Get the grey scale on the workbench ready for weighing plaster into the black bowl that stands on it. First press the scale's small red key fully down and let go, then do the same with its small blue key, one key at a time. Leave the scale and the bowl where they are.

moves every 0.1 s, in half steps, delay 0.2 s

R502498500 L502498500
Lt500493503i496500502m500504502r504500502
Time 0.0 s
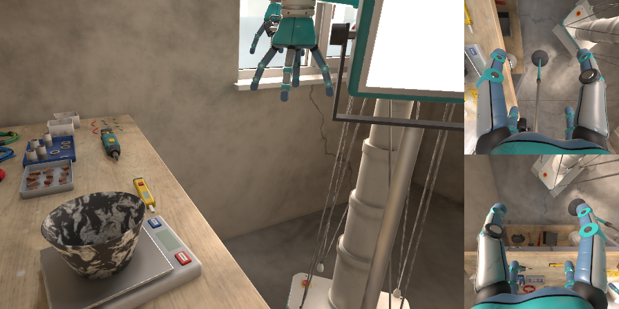C523 R534516486499600500468500405126t500427623i572500623m500572623r428500623e558466555 L531527402500600500532500595126t500573623i573500623m500427623r427500623e566455342

Lt500469509i483500506m500517506r517500506
Lt500442506i465500509m500535509r535500509
Lt500424491i455500506m500545506r545500506
Lt500435480i459500502m500540502r541500502
hold
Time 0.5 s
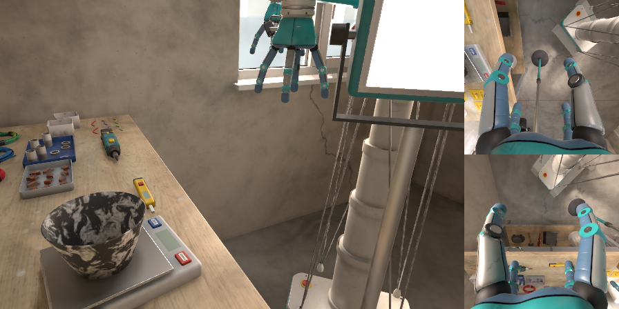C523 R534516486499600500468500405126t500427623i572500623m500572623r428500623e558466555 L531528402500600500532500595088t500543632i558500629m500442629r442500629e566455342

Li492500499m500508499r508500499
Lt500496497i497500499m500500499r503500499
Lt500501500i492500492m500508492r508500492
Lt500511507i495500479m500511478r505500479
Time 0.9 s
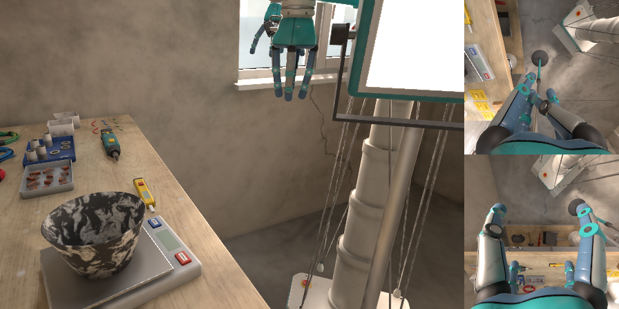C523 R534516486499600500468500405126t500427623i572500623m500572623r428500623e558467555 L531528402501600500532500595000t500482615i521500631m500476632r479500631e566455342

Lt500518509i501500465m500505465r499500465
Li505500471m500503468r495500471
Lt500513506i507500483r493500483
Lm500498490
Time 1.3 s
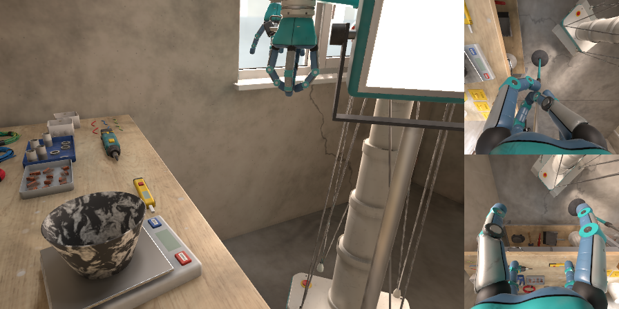C523 R534516486499600500468500405126t500427623i572500623m500572623r428500623e558467555 L531528402501600500532500595000t500486617i511500611m500477618r489500611e566455342

Lt500502500i504500498m500498495r496500498
Li502500497m500498497r498500497
hold
L500498498
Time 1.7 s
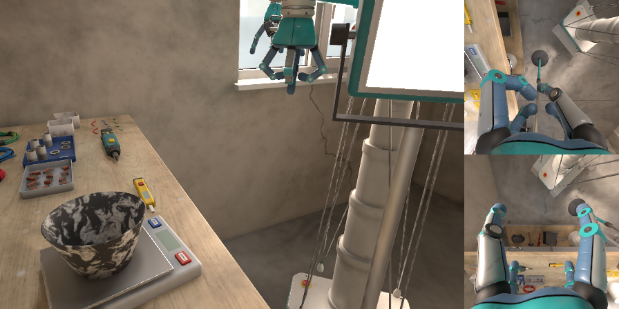C523 R534516486499600500468500405126t500427623i572500623m500572623r428500623e558467555 L531528402501600500532500595004t500499623i518500593m500482592r482500593e566455342

L500498498500498500500
L498498496500494500500
L496500496500492502500
L496500496498492502500
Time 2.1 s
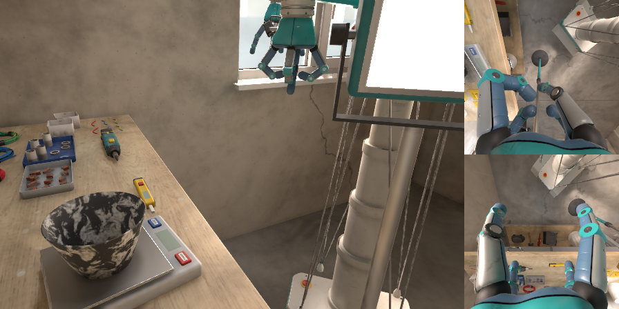C523 R534516486499600500468500405126t500427623i572500623m500572623r428500623e558467555 L531528402501600500532500595006t500500623i519500591m500481591r481500591e566455342

L496500494498490502500
L494500492498488502500
L492502492498486502500
L490502492498486502500
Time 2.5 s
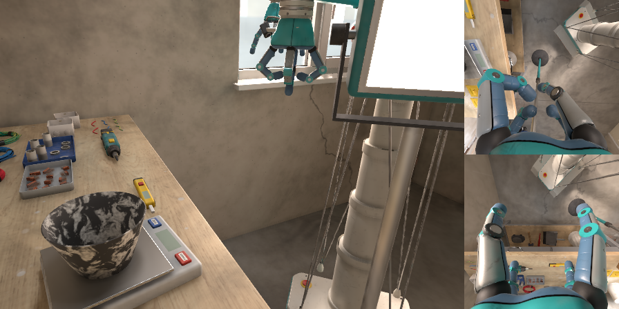C523 R534516486499600500468500405126t500427623i572500623m500572623r428500623e558466555 L530528401500600499527501596006t500500623i519500591m500481591r481500591e566455342

L490502490500484502500
L490502490500482502500
L488502488498480502500e496508496
L486502488498478504500e496508498
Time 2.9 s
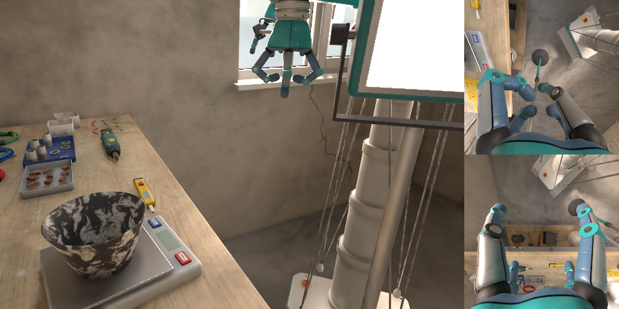C523 R534516486499600500468500405126t500427623i572500623m500572623r428500623e558466555 L527529399498600498515502599006t500500623i519500591m500481591r481500591e566455342

L484500488498474504500e496506498
L484502486498474504500e496502500
L486504486498474504500e496502502
L486504486498474504500e496504500
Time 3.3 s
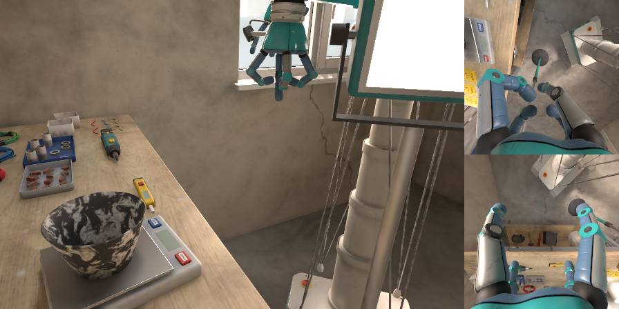C523 R534516486499600500468500405126t500427623i572500623m500572623r428500623e558466555 L524530397497600496499504600006t500500623i519500591m500481591r481500591e565456341

L484502486498474504500e496504500
L482502486498472504500e494504500
L482504486498470504500e494504500
L484502486498472506500e496502500
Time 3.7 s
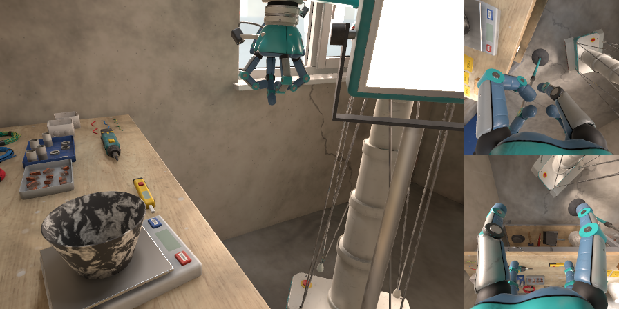C523 R534516486499600500468500405126t500427623i572500623m500572623r428500623e558467555 L520531394495600494479505598006t500500623i519500591m500481591r481500591e565457341

L484504486498470506500e496502500
L484504486500470504500e496500500
L482502488500470504500e494502500
L484502486498470504500e492502502
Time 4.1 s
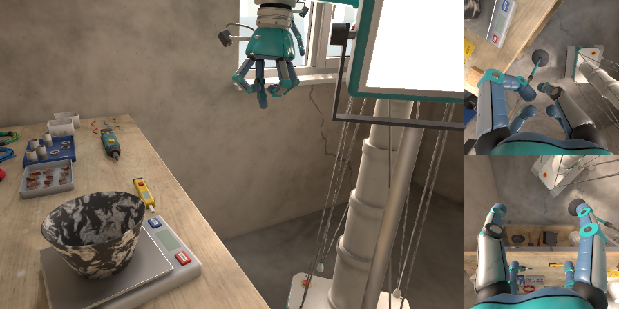C523 R534516486499600500468500405126t500427623i572500623m500572623r428500623e558466555 L517532391493599491458505591006t500500623i519500591m500481591r481500591e564458342

L484500486498470506500
L484500486498470506500
L486502486498468506500e494500502
L486500486498470506500e492498504
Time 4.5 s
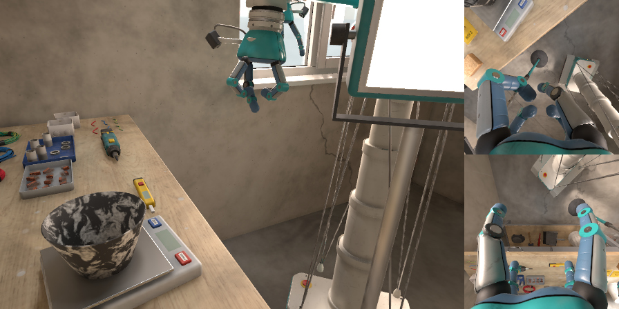C523 R534516486499600500468500405126t500427623i572500623m500572623r428500623e558467555 L512533388492599489439504579006t500500623i519500591m500481591r481500591e562458342

L484498486498470508500e496496502
L488500486498470506500e494496504
L488498486498472506500e494494504
L488496486498472506500e496496502
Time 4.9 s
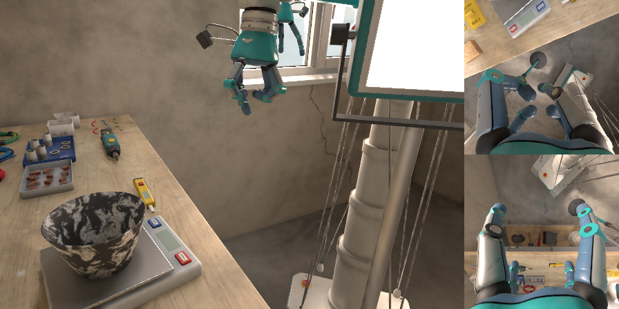C523 R534516486499600500468500405126t500427623i572500623m500572623r428500623e558466555 L509534385490598485422502563006t500500623i519500591m500481591r481500591e561458342

L490498486498472506500e498494502
L490498486498472508500e496496504
L490496488498474508500e496496504
L492496486498476506500e496494504
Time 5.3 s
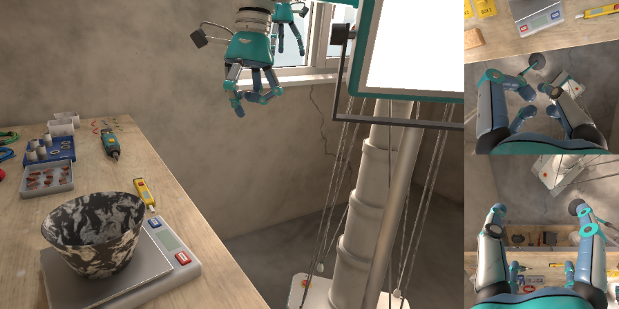C523 R534516486499600500468500405126t500427623i572500623m500572623r428500623e558467555 L506534382490598482411499545006t500500623i519500591m500481591r481500591e560457343

L492494486498476506500e498494502
L494496486498476508500e500494502
L496496486498478506500e500494502
L494494488498480506500e498494502
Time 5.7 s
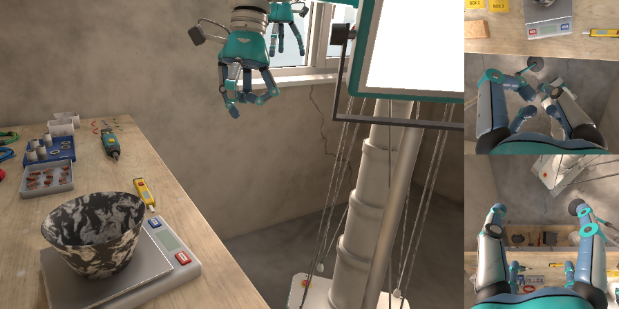C523 R534516486499600500468500405126t500427623i572500623m500572623r428500623e558466555 L504533379488597479405495530006t500500623i519500591m500481591r481500591e559456344

L496494488498480506500e500494502
L496496488498482506500e500494502
L496494488498484506500e500496502
L498494488498484506500e500496502
